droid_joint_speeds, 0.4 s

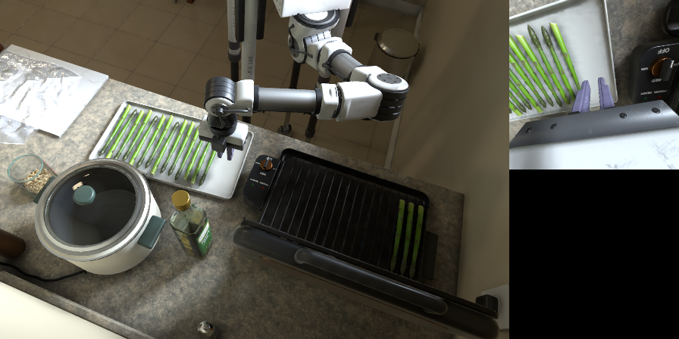R joints -13 109 79 114 69 92 -74, 526 -316 983, 0 0 -100, 50 87 0, 16. Torso joints 576. Base. Camera 1008 -377 1756, -47 14 -87, 24 97 3

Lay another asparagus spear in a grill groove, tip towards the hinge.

[0.24, -0.06, 0.14, 0.01, 0.11, -0.10, -0.21, 0.85, -0.002, 0.000, 0.000, 0.000]
